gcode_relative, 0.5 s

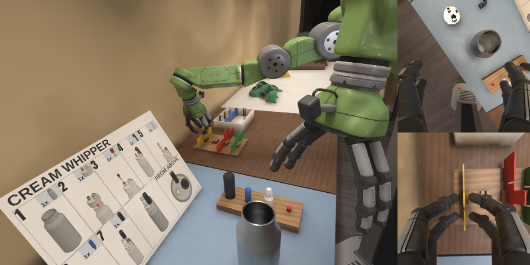R 525 -520 78, -27 -23 -93, -65 76 0, 15, tips 18 -16 147, 18 16 147, -18 16 147, -18 -16 147. L 570 125 259, 26 3 -97, 10 -99 0, 126, tips 18 74 147, 18 -74 147, -18 -74 147, -18 74 147. Base. Camera 812 325 506, -27 -85 -45, -93 36 -11

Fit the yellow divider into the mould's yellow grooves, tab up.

T1 G91 G1 X1.7 Y1.0 Z-25.8 A0.0 B0.0 C0.0 S0.0
T1 M100 (thumb) 0.0 9.9 0.0
T1 M100 (index) 0.0 -7.4 0.1
T1 M100 (middle) 0.0 -7.6 0.1
T1 M100 (ring) 0.0 8.0 0.0
